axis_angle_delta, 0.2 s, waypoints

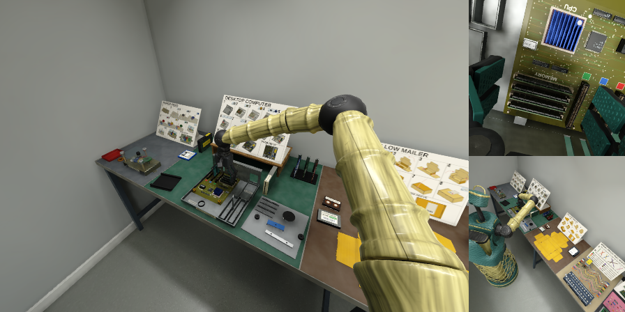R 846 -86 95, -1 1 -100, 63 77 0, 96. Base. Head -10 35. Camera 137 -16 727, 81 -14 -57, -17 -98 0

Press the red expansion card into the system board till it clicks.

position: 0.0 -0.1 0.3; gripper: 5.6
base: 0.0 0.0 0.0
head: 0.1 0.0
